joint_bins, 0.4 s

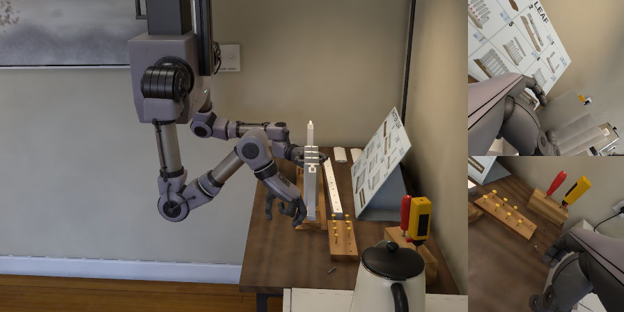R joints -3 2 138 -1 -106 0, 370 -287 156, -13 -5 -99, 99 0 -13, 54, tips 15 12 124, 24 81 126, 5 81 125, -11 40 66, -27 38 59. L joints -15 25 109 111 -40 8, 421 158 135, 8 -100 3, -100 -8 5, 25, tips 16 -20 109, 23 -75 109, 5 -45 63, -12 -43 56, -28 -40 51. Torso joints 523. Base. Camera 500 -1547 853, -19 91 -37, 98 19 -3

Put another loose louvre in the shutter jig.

128 128 128 128 128 128 144 128 128 128 128 128 128 128 128 128 128 128 128 128 128 128 128 128 128 128 128 128 71 127 135 129 129 121 130 128 128 128 128 128 128 128 128 128 128 128 128 128
